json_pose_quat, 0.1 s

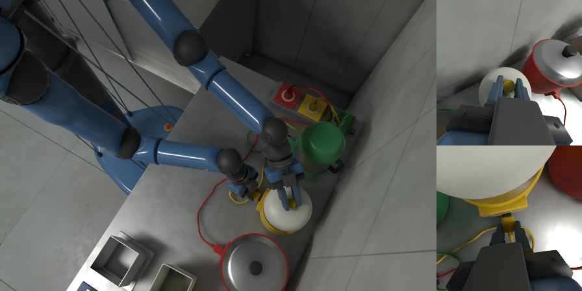R 618 -212 43, 39 -13 -91, -30 -95 0, 25. L 732 -244 210, 45 -63 -63, -81 -59 0, 27. Base. Camera 609 -450 1174, -12 31 -94, 96 28 -4
{"right": {"position": [0.618, -0.212, 0.043], "rotation": [0.034, 0.966, -0.149, 0.207], "gripper": 0.025}, "left": {"position": [0.732, -0.244, 0.210], "rotation": [0.195, 0.805, -0.410, 0.382], "gripper": 0.027}, "base": [0.000, 0.000, 0.000]}

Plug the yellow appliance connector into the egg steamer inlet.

{"right": {"position": [0.628, -0.213, 0.041], "rotation": [0.033, 0.966, -0.149, 0.209], "gripper": 0.010}, "left": {"position": [0.731, -0.244, 0.189], "rotation": [0.194, 0.807, -0.411, 0.377], "gripper": 0.010}}
